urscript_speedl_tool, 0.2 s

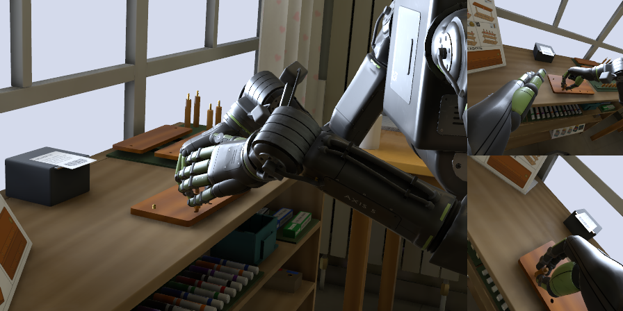R -39 424 1299, -5 100 -8, -100 -6 -7, 4, tips 15 37 124, 24 57 126, 6 55 125, -10 43 56, -22 42 51. L 49 312 1043, 35 57 74, 92 -7 -38, 30, tips 56 -104 75, 26 -144 96, 5 -154 102, -17 -144 97, -39 -121 88. Base. Camera 469, 2 26 97, 100 -6 0

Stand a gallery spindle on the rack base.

speedl(in_tool([0.001, 0.000, 0.006, 0.00, 0.00, 0.00]), a=5) # right
rq_move(255) # right
set_thumb([0.000, 0.000, 0.000]) # right
set_index([0.000, 0.000, 0.000]) # right
set_middle([0.000, 0.000, 0.000]) # right
set_ring([0.000, 0.000, 0.000]) # right
set_little([0.000, 0.000, 0.000]) # right
speedl(in_tool([0.000, 0.000, 0.000, 0.00, 0.00, 0.00]), a=5) # left
rq_move(177) # left
set_thumb([0.000, 0.000, 0.000]) # left
set_index([0.000, 0.000, 0.000]) # left
set_middle([0.000, 0.000, 0.000]) # left
set_ring([0.000, 0.000, 0.000]) # left
set_little([0.000, 0.000, 0.000]) # left
set_base([0.000, 0.000, 0.00])
